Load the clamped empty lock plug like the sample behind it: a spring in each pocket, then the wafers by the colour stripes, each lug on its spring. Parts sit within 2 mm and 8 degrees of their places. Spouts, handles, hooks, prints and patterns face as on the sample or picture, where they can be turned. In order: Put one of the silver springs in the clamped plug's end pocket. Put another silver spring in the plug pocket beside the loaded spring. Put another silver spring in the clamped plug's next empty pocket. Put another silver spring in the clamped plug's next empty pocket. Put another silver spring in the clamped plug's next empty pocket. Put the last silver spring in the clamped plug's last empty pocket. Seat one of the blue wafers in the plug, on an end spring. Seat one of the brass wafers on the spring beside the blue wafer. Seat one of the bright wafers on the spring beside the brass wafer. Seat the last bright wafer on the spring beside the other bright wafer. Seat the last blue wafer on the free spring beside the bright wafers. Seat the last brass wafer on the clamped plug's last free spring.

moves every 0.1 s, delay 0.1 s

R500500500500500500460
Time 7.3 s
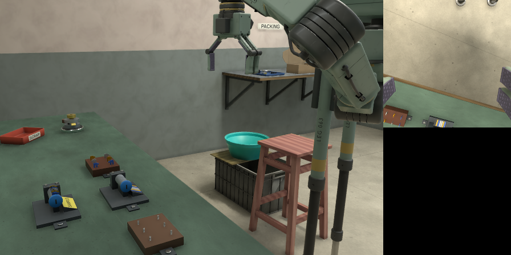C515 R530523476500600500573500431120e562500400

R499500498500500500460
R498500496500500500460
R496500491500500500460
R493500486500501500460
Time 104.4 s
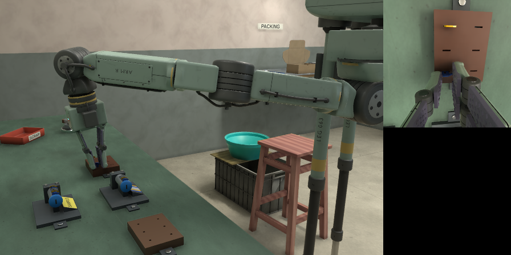C515 R445575451512599506586487549013e527525440

hold
R500500500501500498500
hold
R500500500501500498500
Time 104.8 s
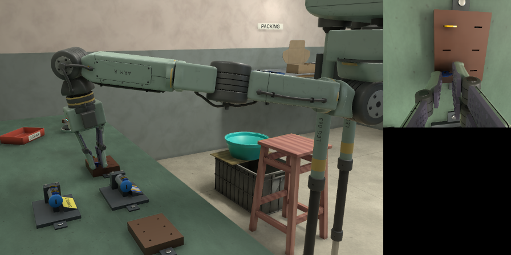C515 R445575451514599508586484549013e525526444

hold
hold
hold
R503500503501501499500
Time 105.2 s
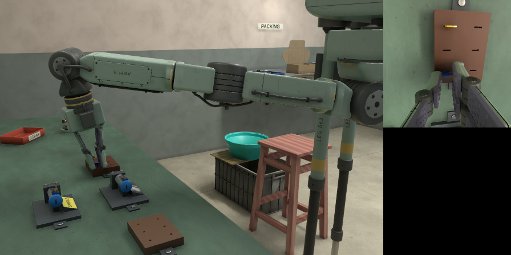C515 R444575451516598508585482549013e524527449

R506500506501501498500
hold
R506500506502501497500
hold
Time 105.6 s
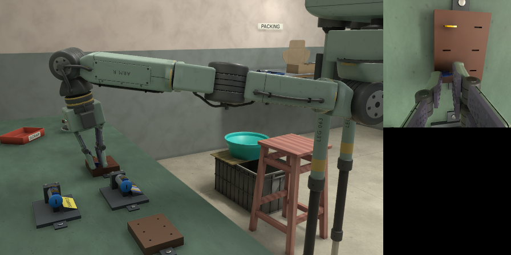C515 R445575451516598508585482549013e525526446

hold
hold
hold
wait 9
R507500506
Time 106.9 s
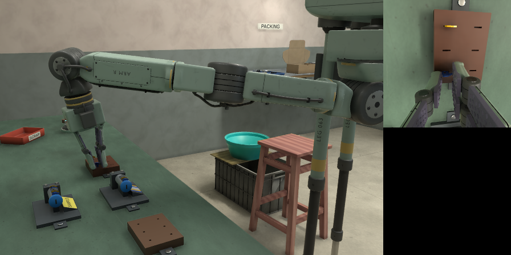C515 R445575451516598508585482549013e525527448

hold
hold
hold
hold
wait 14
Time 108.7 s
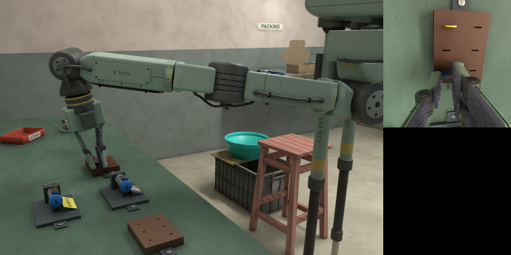C515 R445575451516598508585482549013e525526446

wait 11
R507500506
hold
hold
hold
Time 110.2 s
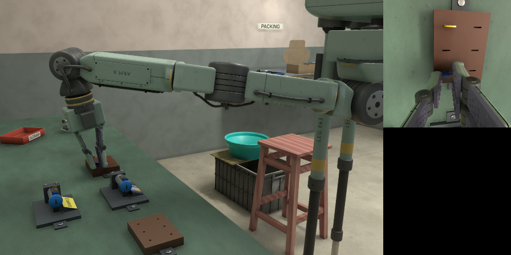C515 R445575451516598508585482549013e525526446

hold
hold
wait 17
R507500506
hold
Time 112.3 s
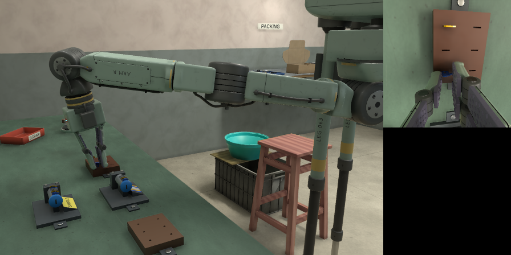C515 R445575451516598508585482549013e525526446

hold
hold
R506500506
hold
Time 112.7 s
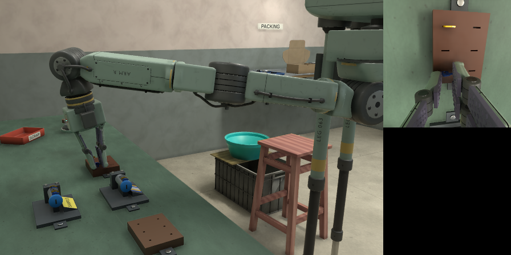C515 R445575452516598508585482549013e525526445

R506500506502501497500
hold
hold
hold
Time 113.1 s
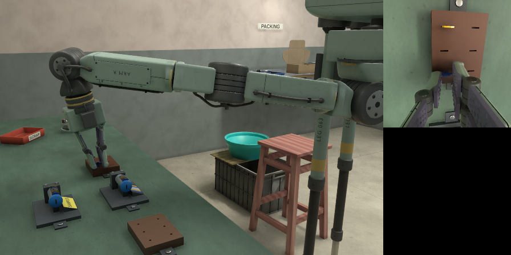C515 R445575452516598509585481549013e525526447

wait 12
R506500505
hold
hold
hold
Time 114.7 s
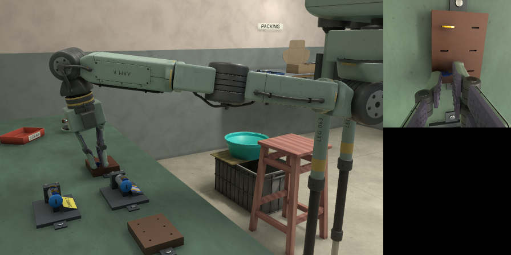C515 R445575452516598509585481549013e525526446

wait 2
R502500502501501498500
R500500500500501499500
R499499499499500500500
hold
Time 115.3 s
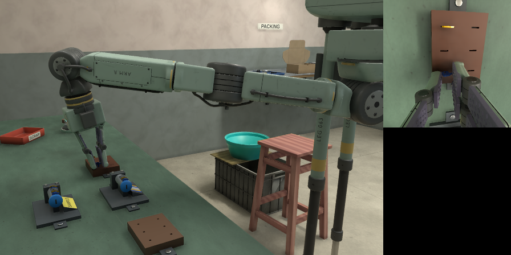C515 R445575452517598508586481548013e524527451

R500499500
hold
hold
hold
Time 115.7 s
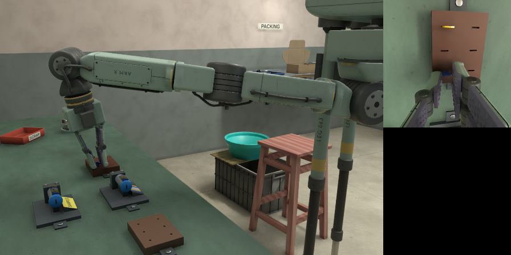C515 R445575452517598508586481548013e524527451

hold
R500499500500500500510
R500499500500500500508
hold
hold
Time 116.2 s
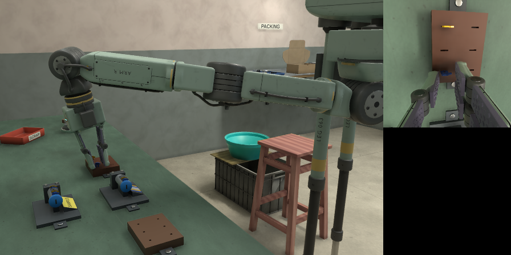C515 R445575452517598508586481548021e524527451

R499500499501506501500
R499500499502516503500
R498500499503529506500
R498499499504543508500
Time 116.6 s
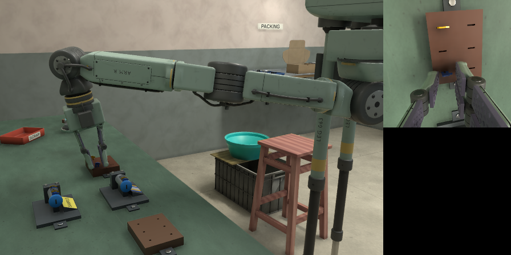C515 R445575451515599508593483534021e524527449

R497499500504553509500
R497499501503557509500
R497499501502558508500
R498499501500557508500
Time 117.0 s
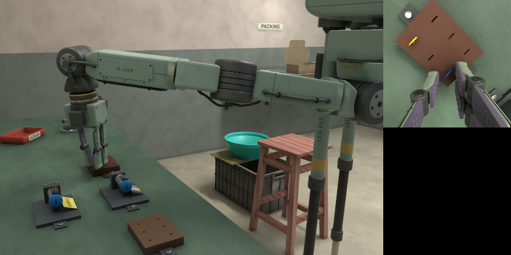C515 R443575452507600504591495458021e528525437

R498500502499548506500
R499500502499535504500
R499500502500521502500
R500500500500509501500
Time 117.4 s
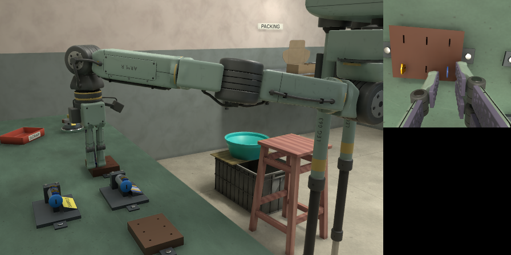C515 R443574452500600500550500413021e530524431

hold
hold
hold
R500500500500499500479
hold
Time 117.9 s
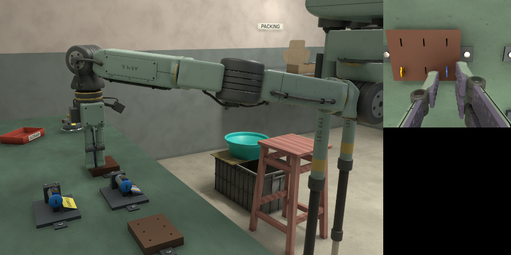C515 R443574452500600500547500411021e530524430

R500500500500500500500
hold
hold
hold
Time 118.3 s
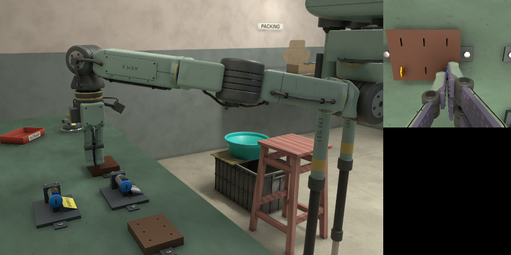C515 R443574452500600500547500412001e530524430

hold
hold
R500499500
R500496500
R500490500
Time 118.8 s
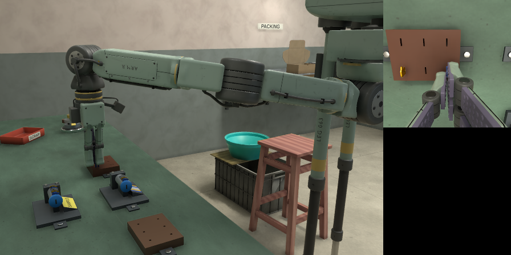C515 R443574452500600500547500412000e530524430

R500483500
R502478497
R507476490
R515480479
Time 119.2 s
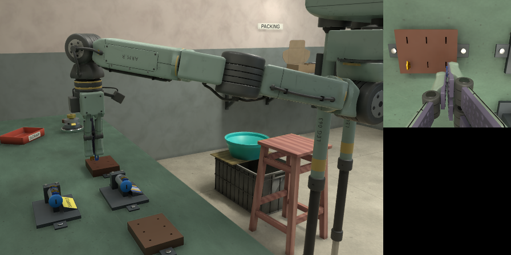C515 R443567451500600500547500412000e530520432

R523485468
R528492460
R529496458
R527499462
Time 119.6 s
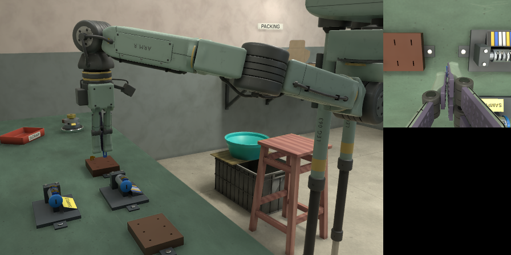C515 R453561438499600500547501412000e538516418

R524502466
R519505473
R514507480
R509508487
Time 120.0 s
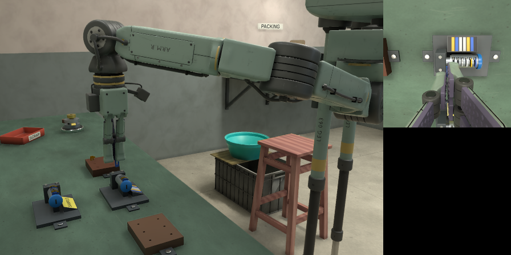C515 R462563424499600500547500412000e549516404

R504508494
R501506499
hold
R500501500
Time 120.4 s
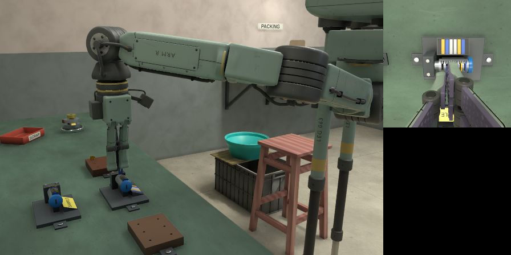C515 R464565422500600500547500412000e551517401

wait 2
R500501500
R500502500500500501500
R501503500
R501504500
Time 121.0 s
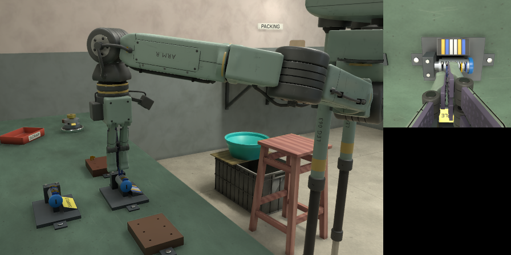C515 R464566422499600500547501412000e551518401

R500505500
R499505500
R500504500
R500504500
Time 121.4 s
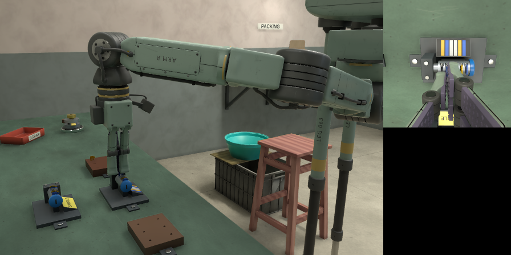C515 R464568422499600500547501412000e552519400

R500504500
hold
hold
hold
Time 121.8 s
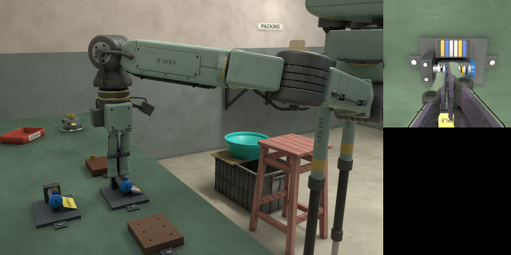C515 R464569422499600500547501412000e552519400

R500500500500500500510
hold
R500498500500500500506
R500496499
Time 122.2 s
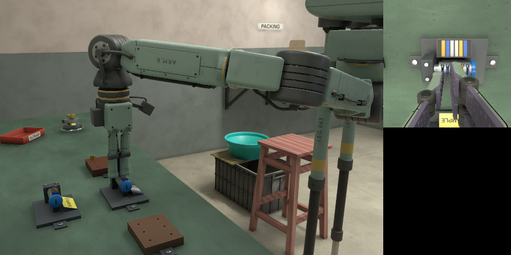C515 R464569422499600500547501412012e552519400

R498493502
R494492509
R489492517
R485494524
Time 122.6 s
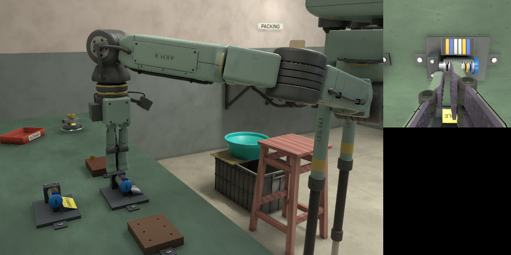C515 R462566424499600500547501412007e551518401

R480496531
R476498536
R473500541
R472502543
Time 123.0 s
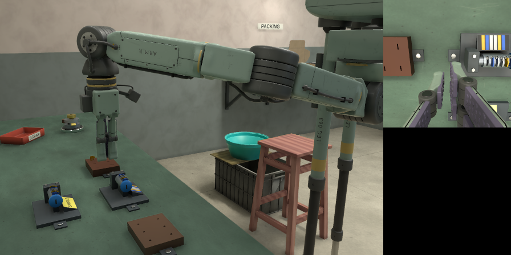C515 R454565438499600500547501412007e542518412

R471503545500500500500
R472505543
R475507538
R479509531
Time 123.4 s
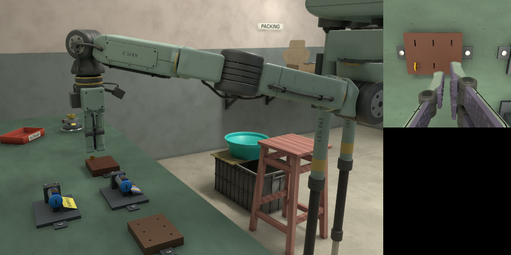C515 R442566456500600500547500412007e530520433

R484512524500500500500
R490516514
R495515505
R498512501
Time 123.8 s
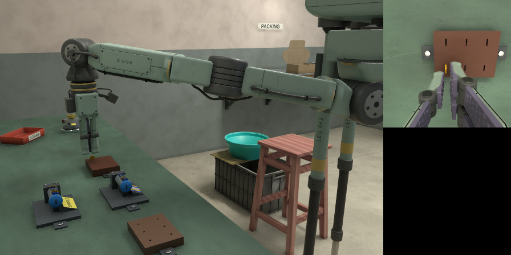C515 R436572465501600500547500412007e525524451

R499507501
R500504500
hold
hold
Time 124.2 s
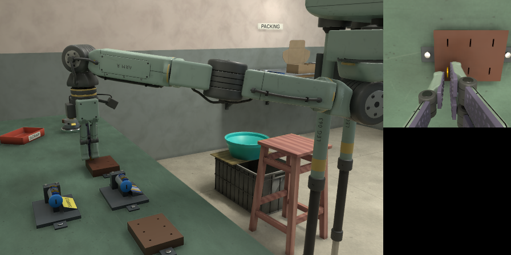C515 R436575465500600500547500412007e524525450

hold
R499500500500500500493
hold
R500500501
hold
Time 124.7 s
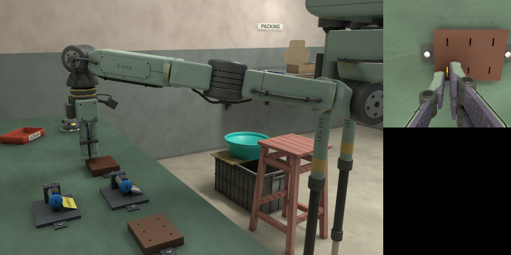C515 R436575465500600500547500412004e524525451

hold
hold
R500499500
R500497500
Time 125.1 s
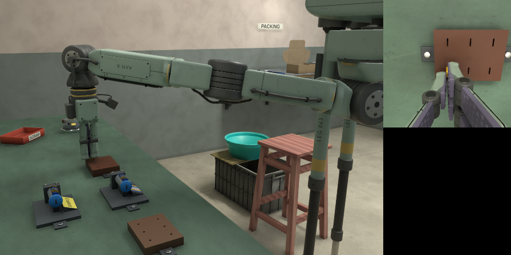C515 R436575465500600500547500412001e524525451

R500493500
R500487500
R501481499
R506478492
